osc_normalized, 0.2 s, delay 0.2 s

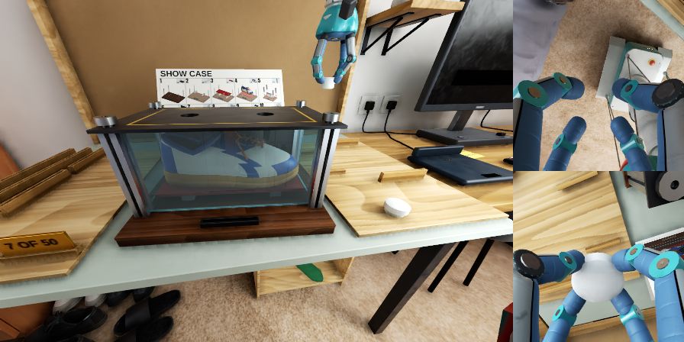R 463 -446 241, 0 -2 -100, 100 2 0, 32, tips 0 -23 123, 23 0 122, 0 23 123, -23 0 122. L 364 332 313, 1 0 -100, 84 -54 1, 34, tips 0 24 123, 24 0 123, 0 -24 123, -23 0 123. Base. Head -32 29. Camera 154 -48 243, 74 -47 -48, -53 -85 0

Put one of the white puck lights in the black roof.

[0.030, 0.287, 0.004, 0.000, 0.000, 0.000, 0.72, 0.000, 0.000, 0.000, 0.000, 0.000, 0.000, 0.000, 0.000, 0.000, 0.000, 0.000, 0.000, 0.000, 0.000, 0.000, 0.000, 0.000, 0.000, 0.46, 0.000, 0.000, 0.000, 0.000, 0.000, 0.000, 0.000, 0.000, 0.000, 0.000, 0.000, 0.000, 0.000, 0.000, 0.000, 0.000, 0.000]
